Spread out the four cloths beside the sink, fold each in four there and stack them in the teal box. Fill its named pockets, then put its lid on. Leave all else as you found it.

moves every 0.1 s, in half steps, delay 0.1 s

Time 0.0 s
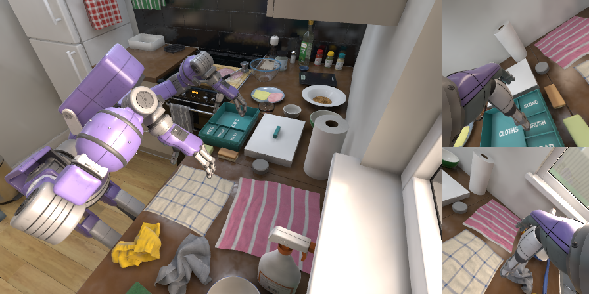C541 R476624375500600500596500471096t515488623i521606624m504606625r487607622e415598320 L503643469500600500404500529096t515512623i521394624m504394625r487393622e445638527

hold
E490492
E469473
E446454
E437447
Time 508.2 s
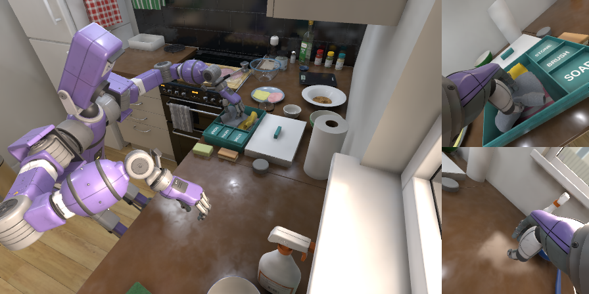C541 R476654359509600498598491480028t515525624i521569625m504569625r487569621e382618328 L509673508506600497415507552034t515478625i521429625m504429626r488429622e422637560

L489488506500496502500
L487484508501496504500
L491478505503496504500
L494472503502496502500
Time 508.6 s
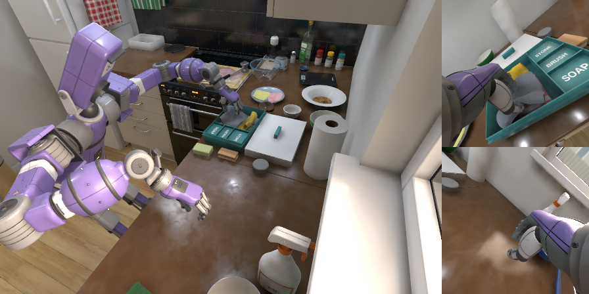C541 R476654359509600498598491480028t515525624i521569625m504569625r487569621e382618328 L506671510505600497414505550034t515478625i521429625m504429626r488429622e421636561

L498472500500496502500
L500474500501498504500
L506480497
L511486492502500502500
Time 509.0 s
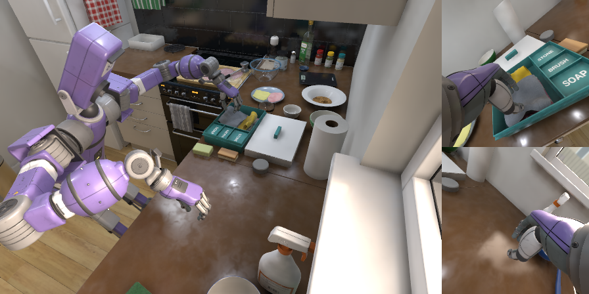C541 R476654359509600498598491480028t515525624i521569625m504569625r487569621e382618328 L506665510503600498413503548034t515478625i521429625m504429626r488429622e422636560

L518490487e524496486
L524490486
L524492484
L520496487
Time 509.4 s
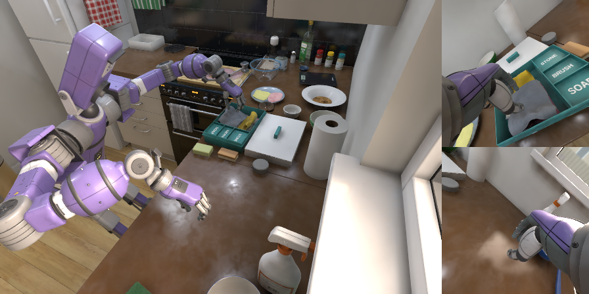C541 R476654359509600498598491480028t515525624i521569625m504569625r487569621e382619328 L510663507502600499413502548034t515478625i521429625m504429626r488429622e427635557

L517498490
L511500492500500502500
L506500497
hold
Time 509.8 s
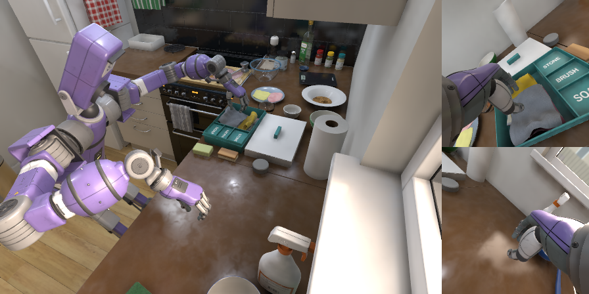C541 R476654359509600498598491480028t515525624i521569625m504569625r487569621e382619328 L513662505501600499413501548034t515478625i521429625m504429626r488428622e431636554

hold
L497500505
L491502509
L484500514502500502500
L479500519
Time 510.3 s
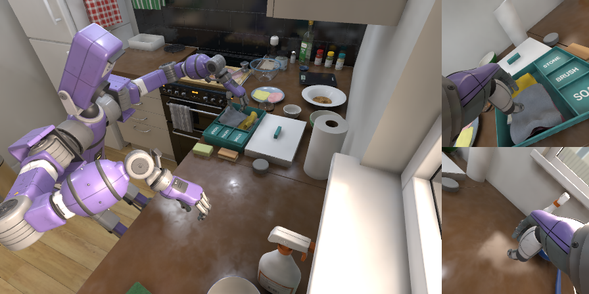C541 R476654359509600498598491480028t515525624i521569625m504569625r487569621e382619328 L513662506501600499413501548034t515478625i521429625m504429626r488428622e430636555

L473500522503500504500
L469500525503500506500
L469500525
L469500525501500504500
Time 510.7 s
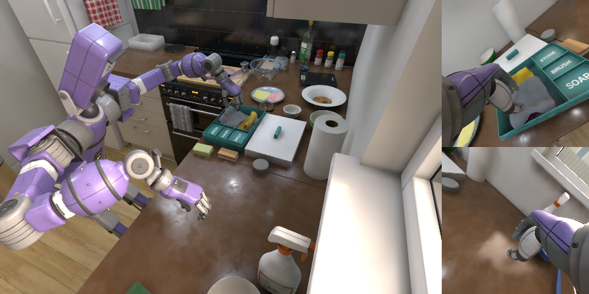C541 R476654359509600498598491480028t515525624i521569625m504569625r487569621e382619328 L507662511499600501413498548034t515478625i521429625m504429626r488428622e426635558

L469500525503500506500
L469500523503500506500
L469500523503500506500
L467502523
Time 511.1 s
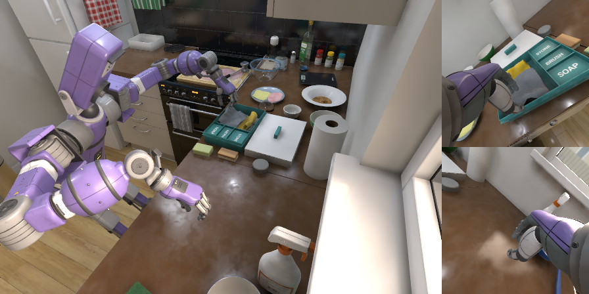C541 R476654359509600498598491480028t515525624i521569625m504569625r487569621e382619328 L500662516496600503413495548034t515478625i521429625m504429626r488428622e419634562

L465506521503500504500
L465510521503500506500
L476520516503500508500
L489528508503500508500
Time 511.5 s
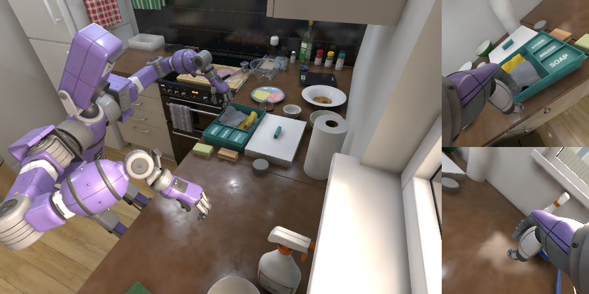C541 R476654359509600498598491480028t515525624i521569625m504569625r487569621e382619328 L492663521493600505413491548034t515478625i521429625m504429626r488428622e413633565

L504526497503500506500
L515518492503500504500
L526510484
L536502481
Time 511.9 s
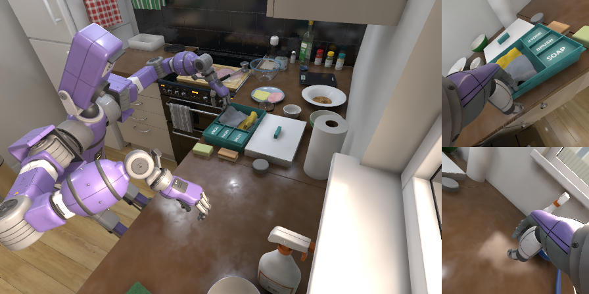C541 R476654359509600498598491480028t515525624i521569625m504569625r487569621e382619328 L492668521488599507413486548033t515478625i521429625m504429625r488428622e414633564

L538496480
L532496483i501496501
L522512487
L511528492i500499500
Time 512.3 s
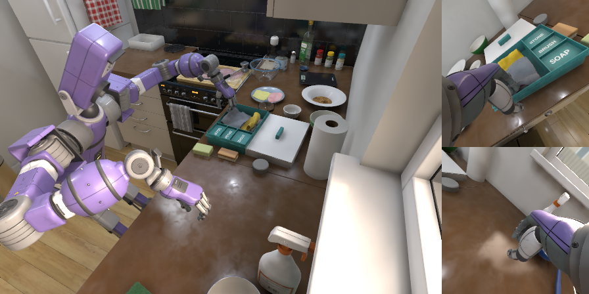C541 R476654359509600498598491480028t515525624i521569625m504569625r487569621e382619328 L499668517488599507413486548033t515478625i521430625m504429626r488428622e422635561

L504522497
L502502500i500501500
L502476498
L501462496
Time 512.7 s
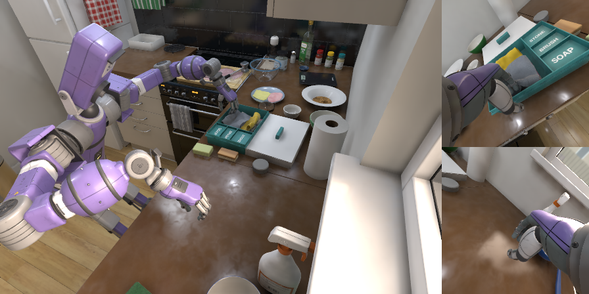C541 R476654359509600498598491480028t515525624i521569625m504569625r487569621e382619328 L501672516488599507413486548034t515478625i521429625m504429626r488428622e423636560

L501470494
L505488491
L512498486500500502500e519494489
L519500481501500504500
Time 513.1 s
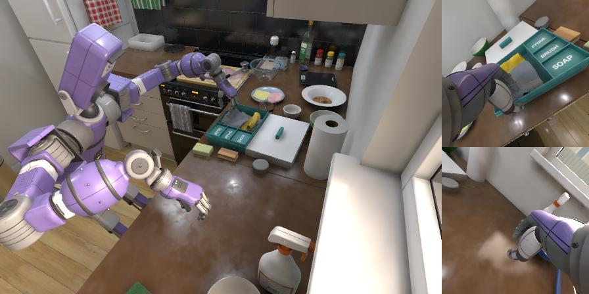C541 R476654359509600498598491480028t515525624i521569625m504569625r487569621e382619328 L501666515488599507413486548033t515478625i521430626m504429626r488428622e425636559

L527500476503500504500
L533502473503500504500
L536500471503500504500
L536500469503500504500
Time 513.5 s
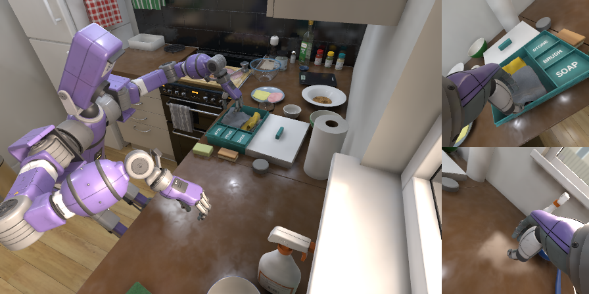C541 R476654359509600498598491480028t515525624i521569625m504569625r487569621e382619328 L507666510485599508414483548033t515478625i521430626m504429626r488428622e432636554

L532500471
L529502476502500502500
L522502483502500502500
L514500486
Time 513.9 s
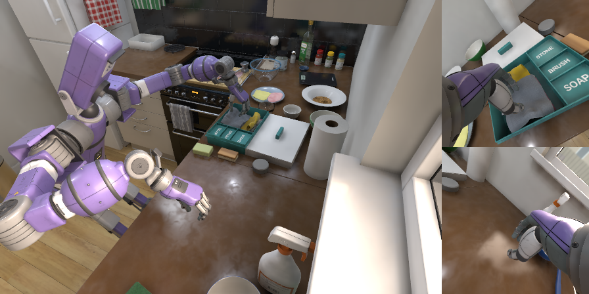C541 R476654359509600498598491480028t515525624i521569625m504569625r487569621e382619328 L514666504483598510414480547033t515478625i521430626m504429626r488428622e440636546

L507500493
L502500498500500500500
hold
hold
L504502497
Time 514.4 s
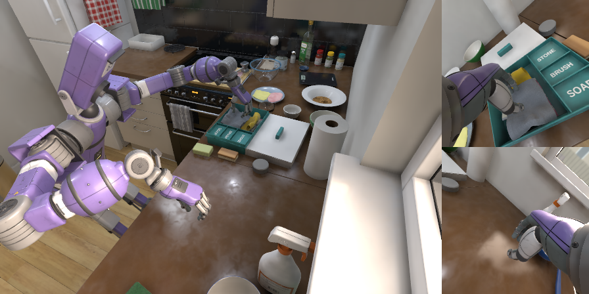C541 R476654359509600498598491480028t515525624i521569625m504569625r487569621e382619328 L516666502482598510414479547033t515478625i521430626m504429626r488428622e442636544

L509506495
L513510490
L516512486
L523512480
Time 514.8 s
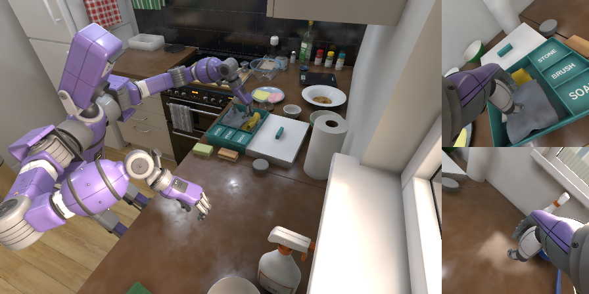C541 R476654359509600498598491480028t515525624i521569625m504569625r487569621e382619328 L517667501482598510414479547033t515478625i521430626m504429626r488428622e443636542

L527512480
L530512482
L532510483
L528514484
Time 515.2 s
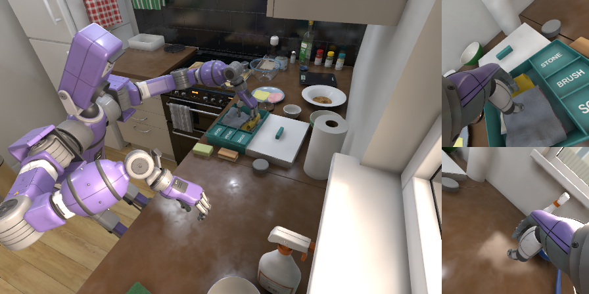C541 R476654359509600498598491480028t515525624i521569625m504569625r487569621e382619328 L523670497482598510414479547033t515478625i521430626m504429626r488428622e448637536

L524520486500500498500
L517522491497500494500
L509516495497500492500
L502492498495500491500
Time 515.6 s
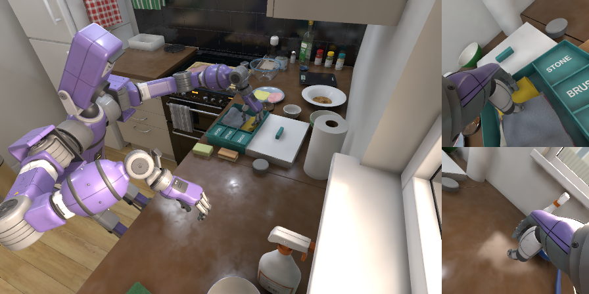C541 R476654359509600498598491480028t515525624i521569625m504569625r487569621e382619328 L528674494483598509414481548033t515478625i521430626m504430625r488428622e450638532

L498470498495500491500e490488518
L498460498495500491500
L496464499495500493500
L499478494495500493500
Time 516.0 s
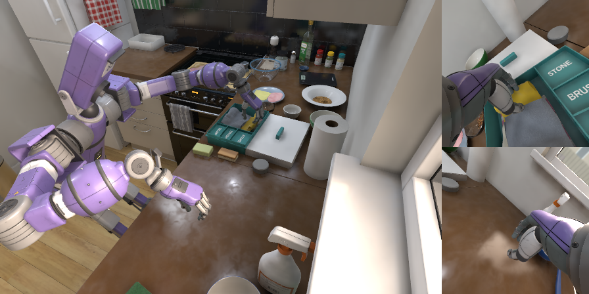C541 R476654359509600498598491480028t515525624i521569625m504569625r487569621e382619328 L528669494490599506413489548033t515478625i521430626m504429626r488428622e449637535

L505492489495500491500
L510500482497500492500
L515502476497500492500
L520502469495500493500
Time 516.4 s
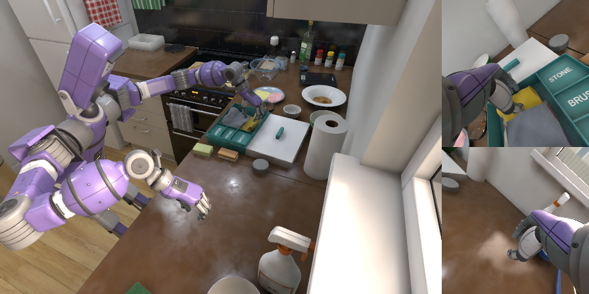C541 R476654359509600498598491480028t515525624i521569625m504569625r487569621e382619328 L529666491496600502413496548033t515478625i521430626m504429626r488428622e448637536

L522502469495500493500
L520500469497500494500
L517500475497500496500
L513500480497500496500
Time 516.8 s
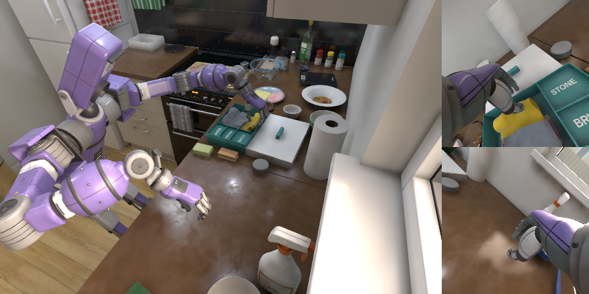C541 R476654359509600498598491480028t515525624i521569625m504569625r487569621e382619328 L534666485501600499412501548033t515478625i521430626m504429626r488428622e450638532

L510500486
L505500493500500498500
hold
hold
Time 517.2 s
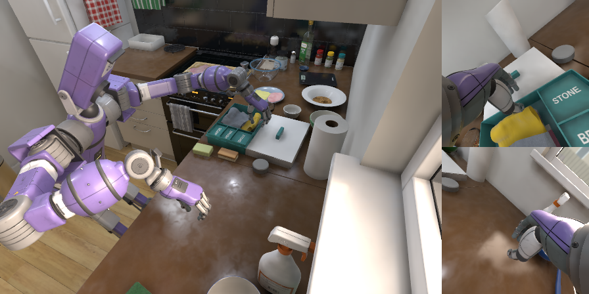C541 R476654359509600498598491480028t515525624i521569625m504569625r487569621e382619328 L536666481503600498413503548033t515478625i521430626m504429626r488428622e452638530

hold
hold
L500504498503500506500
L502506498506500511500
L501508496508500515500
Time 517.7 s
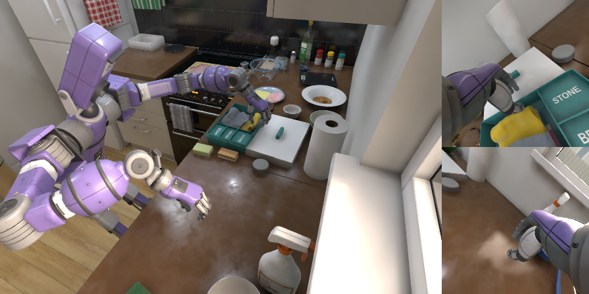C541 R476654359509600498598491480028t515525624i521569625m504569625r487569621e382619328 L536667481502600499412502548033t515478625i521430626m504429626r488428622e452638529

L501512496511500519500
L501518496513500520500
L502524498511500519500
L502522498508500515500
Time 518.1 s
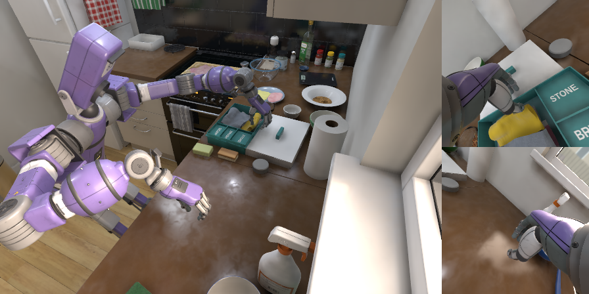C541 R476654359509600498598491480028t515525624i521569625m504569625r487569621e382619328 L536669481488599506413487548033t515478625i521430626m504429626r488428622e456636520

L500518500505500509500
L493510505
L483504510502500502500
L478502513
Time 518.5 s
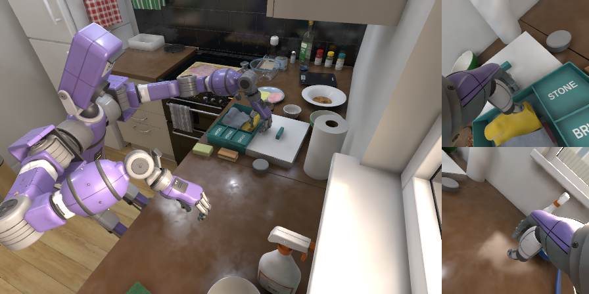C541 R476654359509600498598491480028t515525624i521569625m504569625r487569621e382619328 L535673481481598510415478547033t515478625i521430626m504429626r488428622e458636516

L476502514
L476504516e487498536
L478504513i499501499m501501499e486500532
L481500511
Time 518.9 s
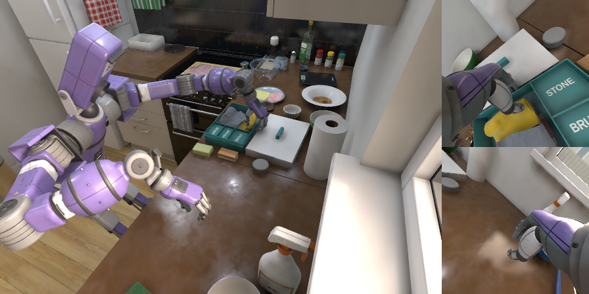C541 R476655359509600498598491480028t515525624i521569625m504569625r487569621e382619328 L531673484481597511415477547034t515478625i521428626m504428626r488428622e455636523

L487500508m500502499
L491498505
L492500503
hold
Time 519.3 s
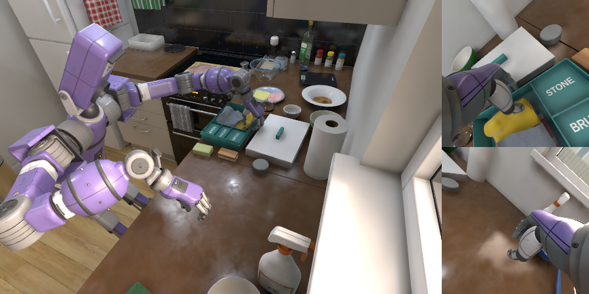C541 R476654359509600498598491480028t515525624i521569625m504569625r487569621e382619328 L527673486480597511415477547034t515478625i520428625m504429625r488428622e453637527

Li500502500
Li501501500
Lm500501500
hold
L500498500t500502500i500498501m500497501r500498500
L502490500498500498500t500507499i500492500m500492500r500492500
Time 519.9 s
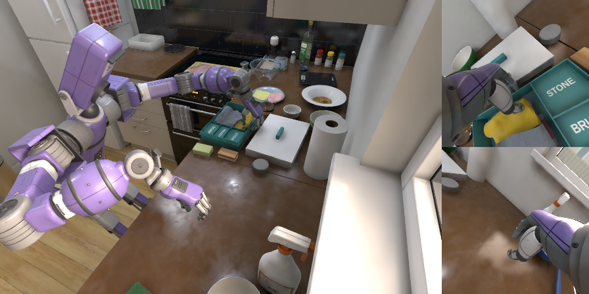C541 R476654359509600498598491480028t515525624i521569625m504569625r487569621e382619328 L527673486480597511415477547033t515478625i521430625m504430625r488428622e453637527

L504482497497500494500t500513499i500487500m500486500r500487500
L508472497497500492500t500516500i500483500m500484500r500485500
L509466493495500491500t500518500i500483500m500483500r500483500
L510466482495500491500t500513500i500488500m500488500
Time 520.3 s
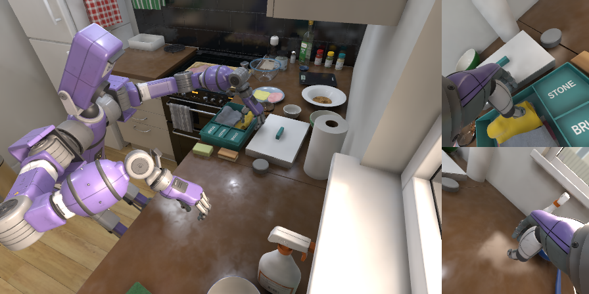C541 R476654359509600498598491480028t515525624i521569625m504569625r487569621e382619328 L528670486483598510414481547058t515489624i521417625m504416625r488416622e453636528

L506474473495500491500m500493500
L504478455495500491500
L502482443495500491500r500499500
L501488439495500493500
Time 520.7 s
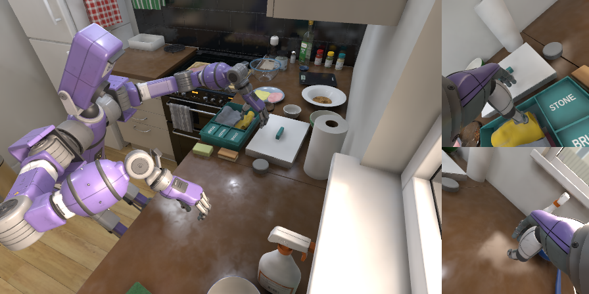C541 R476654359509600498598491480028t515525624i521569625m504569625r487569621e382619328 L530664479491599505413489548082t515502624i521405626m504405625r488404622e454635526

L501492437497500492500
L502498441497500494500e509496477
L504500443497500494500
L506502441497500494500
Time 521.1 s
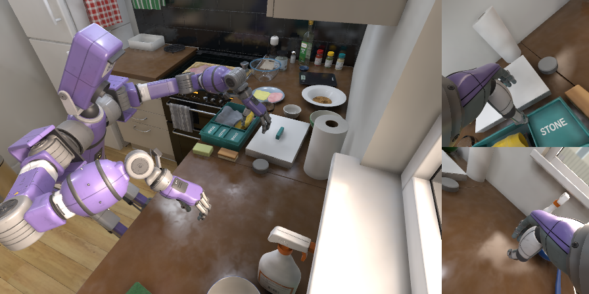C541 R476654359509600498598491480028t515525624i521569625m504569625r487569621e382619328 L530662466496600503413495548083t515502624i521405626m504404625r488404622e456635521

L506504441497500496500
L508504440497500496500
L508504440497500496500
L506506443
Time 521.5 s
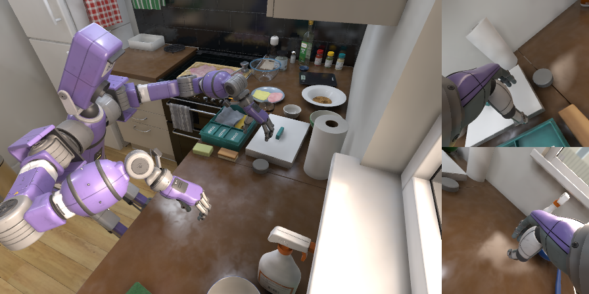C541 R476654359509600498598491480028t515525624i521569625m504569625r487569621e382619328 L532662453499600501412499548083t515502624i521405626m504404625r488404622e458635513

L506508443500500498500
L506508445499500496500
L505510449
L503512453498500498500
